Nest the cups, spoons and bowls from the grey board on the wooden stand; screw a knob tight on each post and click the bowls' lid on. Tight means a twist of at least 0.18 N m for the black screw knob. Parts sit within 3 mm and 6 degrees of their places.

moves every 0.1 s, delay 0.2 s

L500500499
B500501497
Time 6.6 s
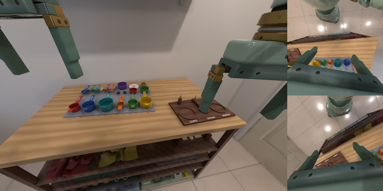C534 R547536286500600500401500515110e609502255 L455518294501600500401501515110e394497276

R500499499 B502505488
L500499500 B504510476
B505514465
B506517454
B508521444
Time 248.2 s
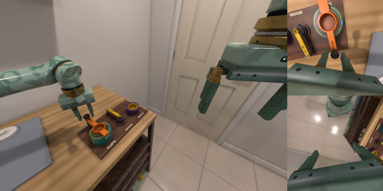C534 R547537287500600500401500515110e609502256 L435583328500600500422500437038e379535283

L500498499500444500500
L500499500500444500500
L500499500500444500500
L500499499500445500500
L500499499500444500500
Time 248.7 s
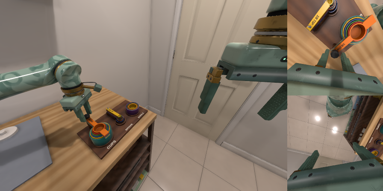C534 R547537287500600500401500515110e609502256 L435583329500600500505500400038e379538283

L500499500500444500500
L500499500500444501500
L500499500500444501500
L500499500500445500500
L500499499500445500500
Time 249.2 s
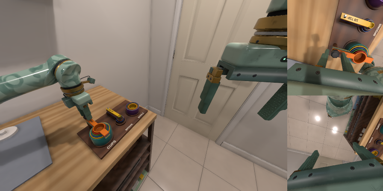C534 R547537287500600500401500515110e609502256 L435582329500600500593500464038e380542284

L500500499500444500500
L500500499500443501500
L500500500500444501500
L500500500500445500500
L500499500500444500500
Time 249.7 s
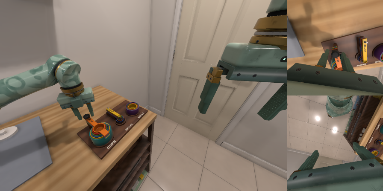C534 R547537287500600500401500515110e609502256 L435582329500600500584500554038e380545285

L500499499500444500500
L500500499500444500500
L500500499500444500500
L500500500499445500500
L500500500499445500500
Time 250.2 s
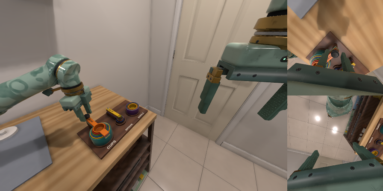C534 R547537287500600500401500515110e609502256 L435582329500600500495500600038e381549286

L500500500500449500500
L500500499500459500500
L500500499500474500500
L500500500500488500500
L500500500500496500462
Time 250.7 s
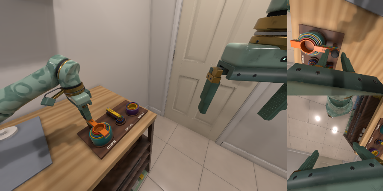C534 R547537287500600500401500515110e609502256 L435582329500600500417500555038e382554286

hold
L500500499500507500500
L500500499500520500500
L500501499500534500500
L500501499500546500500
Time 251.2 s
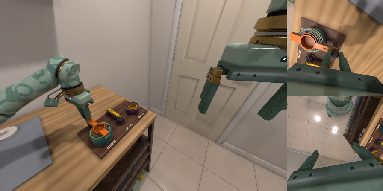C534 R547537287500600500401500515110e609502256 L435583329500600500414501552024e382554287

L500501499500554500500
L500501499500556500500
L500501499501556500500
L500501499501556500500
L500501499500557500500
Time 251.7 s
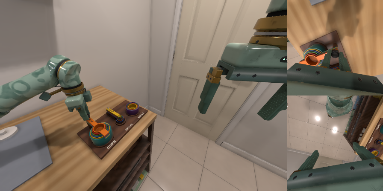C534 R547537287500600500401500515110e609502256 L435583329500600499488501599024e381549286

L500501499500556500500
L500501499500557500500
L500501499500556500500
L500501499500555499500
L500501499500556499500
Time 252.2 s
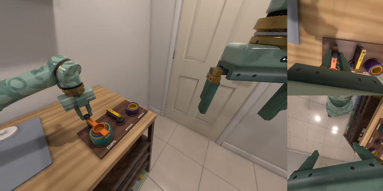C534 R547537287500600500401500515110e609502256 L435583329500600500574500568024e380545285

L500501499500557499500
L500501499500556499500
L500501499500556499500
L500501499500556499500
L500501499500556499500
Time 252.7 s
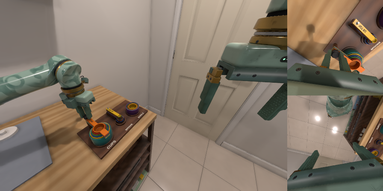C534 R547537287500600500401500515110e609502256 L435583329500600500592500461024e379541284

L500501499500556500500
L500501499500556500500
L500501499500556500500
L501501499500557500500
L501501499500557499500
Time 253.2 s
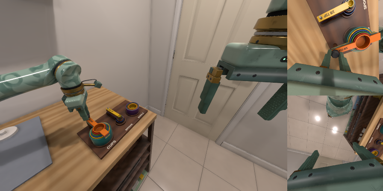C534 R547537287500600500401500515110e609502256 L435583329500600500523500403024e379538283

L501501499500557499500
L500501498500556500500
L500501498500551500500
L500501498499541500500
L500501498499528500500
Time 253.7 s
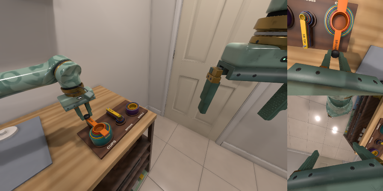C534 R547537287500600500401500515110e609502256 L435583329500600500427500432024e379536283

hold
L500501498500503500500
hold
hold
L500501498499492500514
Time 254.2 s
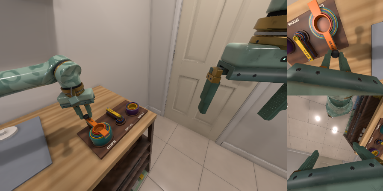C534 R547537287500600500401500515110e609502256 L435583329500600500405500468024e379535283

L500501498499480500500
L500500499500466500500
L500499500500454500500
L500499500500447500500
L500499499500444500500
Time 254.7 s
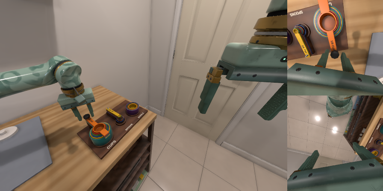C534 R547537287500600500401500515110e609502256 L435583329500600500422500437038e379536283

L500499499500444501500
L500499499500444501500
L500499500500444500500
L500499500500445500500
L500499500500444500500
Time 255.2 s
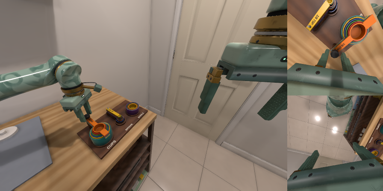C534 R547537287500600500401500515110e609502256 L435583328500600500516500401038e379539284

L501499500500445500500
L500499499500444500500
L500499499500444501500
L500500499500444501500
L500500500500444500500
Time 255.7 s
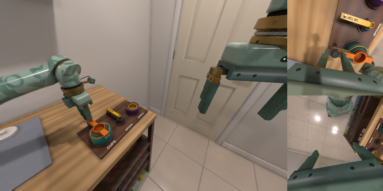C534 R547537287500600500401500515110e609502256 L435582328501600500593499464038e379543284

L500500500500444500500
L500499499500444500500
L500499499500444501500
L500500499500444501500
L500500500500445500500
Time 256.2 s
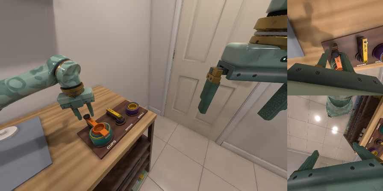C534 R547537287500600500401500515110e609502256 L435582329501600500584499554038e380546285

L500500500500445500500
L500500500500444500500
L500500499500444500500
L500500499499444500500
L500499500499445500500
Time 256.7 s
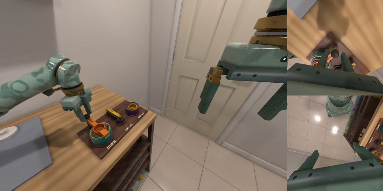C534 R547537287500600500401500515110e609502256 L435583329500600500496500600038e381550286

L500499500500450500500
L500500499500459500500
L500500499500473500500
L500500500500487500500
L500501499500496500462
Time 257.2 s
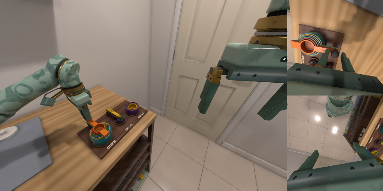C534 R547537287500600500401500515110e609502256 L435583329500600500414500551038e382555287

hold
L500500500500503500500
L500500500500510500500
L500500500500523500500
L500501499500541500500
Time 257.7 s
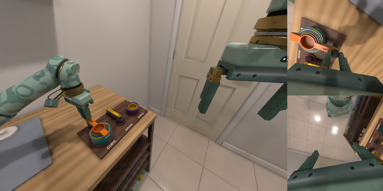C534 R547537287500600500401500515110e609502256 L435583329500600500411501546024e383556287

L500501499500552500500
L500501499500555500500
L500502499500556500500
L500502499500557500500
L500501499500556500500
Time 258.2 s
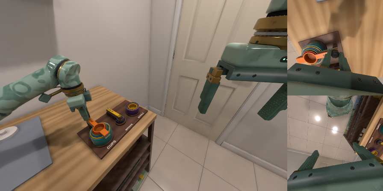C534 R547537287500600500401500515110e609502256 L435583329500600500476500597024e381550286

L500501499500556500500
L500502499500556500500
L500502499500555500500
L500502499500556499500
L500501499500557499500
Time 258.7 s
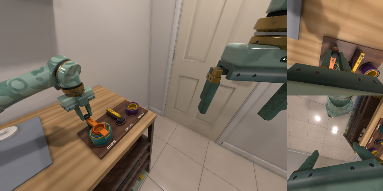C534 R547537287500600500401500515110e609502256 L435583329500600500571500570024e380546285

L500501499500557500500
L500501499500556500500
L500501499500556499500
L500501499500556499500
L500501498500557500500
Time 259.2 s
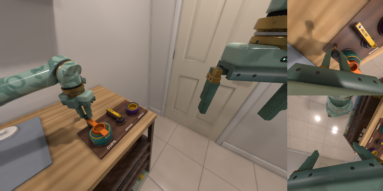C534 R547537287500600500401500515110e609502256 L435583329500600500596500473024e379542284

L500501498500557500500
L500501499500547499500
L500501499500532500500
L500501499500516500500
hold
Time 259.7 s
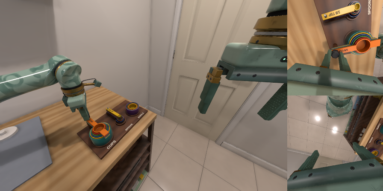C534 R547537287500600500401500515110e609502256 L435583329500600500539500408024e379539284

L500501499500502500500
hold
hold
L500501499500507500500
L500501499500519500500
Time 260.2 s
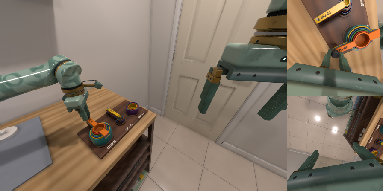C534 R547537287500600500401500515110e609502256 L435583329500600500526500403024e379539284

L500501499500528500500
L500501499500532500500
L500501499500525500500
L500501499500513500500
hold
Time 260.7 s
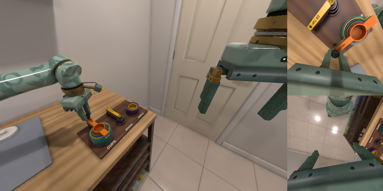C534 R547537287500600500401500515110e609502256 L435583329500600500490500401024e379538283

hold
L500500500500500500500
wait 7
L500500500500500500519
hold
hold
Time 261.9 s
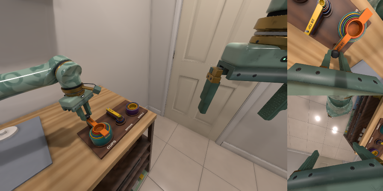C534 R547537287500600500401500515110e609502256 L435583329500600500479500402024e379538284

L500499499
hold
L498492498
L494482496
L479480490500498500500
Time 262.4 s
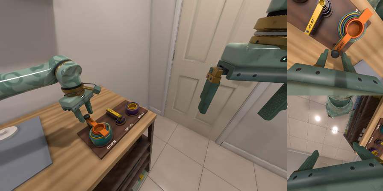C534 R547537287500600500401500515110e609502256 L435582329500600500479500402043e379537283

L460486483500494500500
L450494478500485500500
L449498478500474500500
L454500480499468500500
L458500482499466500500
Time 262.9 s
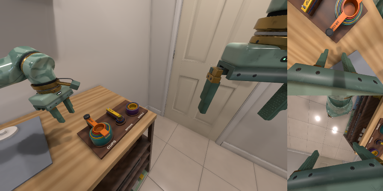C534 R547537287500600500401500515110e610502256 L415576320501600501501501400043e369539267

L460500483499466501500
L459500483500465501500
L460500483500466501500
L460500483499466501500
L460501483499466501500
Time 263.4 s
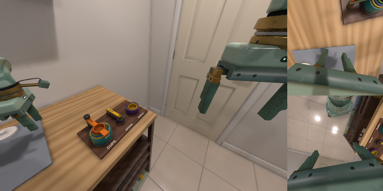C534 R547537287500600500401500515110e609502256 L395576312501600500555500416043e363543252

L460501483500465501500
L461500484500466501500
L461500484499466501500e500498476
L460501483499466501500e500494476
L460501483500466501500e501491477
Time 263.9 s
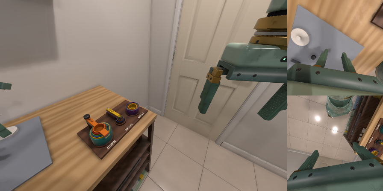C534 R547537287500600500401500515110e609502256 L371576302501600500596499471043e361547235

L461507484500466501500e501492479
L461517484500466501500e502498479
L464526485500471500500e502506482
L468533486500479500500
L475530490500488501500
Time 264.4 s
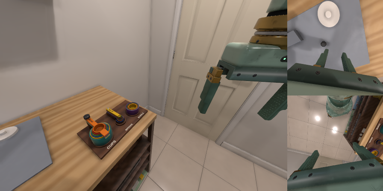C534 R547537287500600500401500515110e609502256 L350583293501600500595499531043e362545224

L483523492
L490513495
L496505498
L499501500501500500500
hold
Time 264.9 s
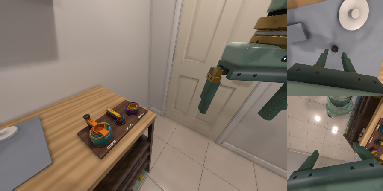C534 R547537287500600500401500515110e609502256 L342594290500600499591500541043e362548221

hold
L499505500
L498511501500499500500
L499513501500498500500
L500513500
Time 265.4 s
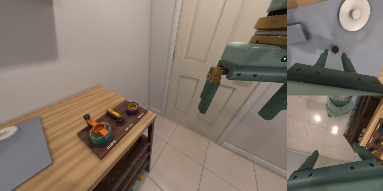C534 R547537287500600500401500515110e609502256 L341596290500600500591500542043e362548221

L500511500e500507501
L500508500
L500504500
L500502499
hold
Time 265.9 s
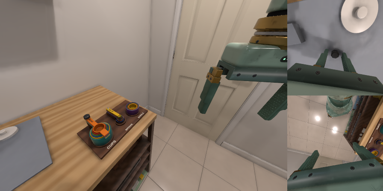C534 R547537287500600500401500515110e609502256 L341602290500600500590500543043e362551221

hold
L500499500500500500460
L500499500500500500460
L500499500500500500461
L500500499
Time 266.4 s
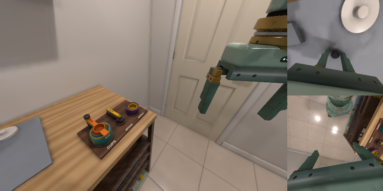C534 R547537287500600500401500515110e609502256 L341602290500600500590500543024e362551221

L500498499
L500492499
L500485500
L500481500
L500479500
L501486499
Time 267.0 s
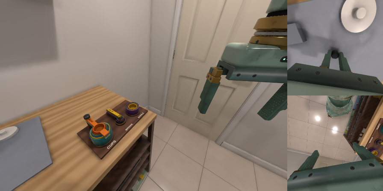C534 R547537287500600500401500515110e609502256 L341598290500600500590500543024e362549221

L501494500
L500499500
hold
hold
hold
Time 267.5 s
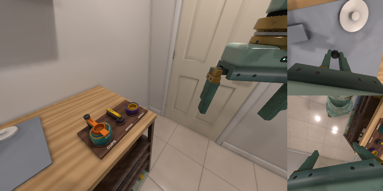C534 R547537287500600500401500515110e609502256 L341593290500600500590500543024e362548221

L502487501
L505473503500499501500
L515464508500495501500e498492512
L527462515500490500500e498491516
L539475523500482500500e498492522
L549490528499475499500
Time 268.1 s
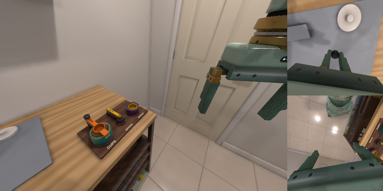C534 R547537287500600500401500515110e609502256 L344583292499600500589500546024e362545224

L551498529500470499500
L548500528500467499500
L547500528500466499500
L547500527500467500500
L548500528500467500500
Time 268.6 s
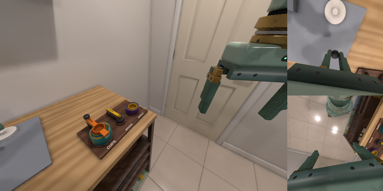C534 R547537287500600500401500515110e609502256 L368576306499600500558500581024e361544238

L547500527501467499500
L547500528501466499500
L547499528500466500500e513494541
L546499528500466500500e516492540
L546499527501467500500e520494540
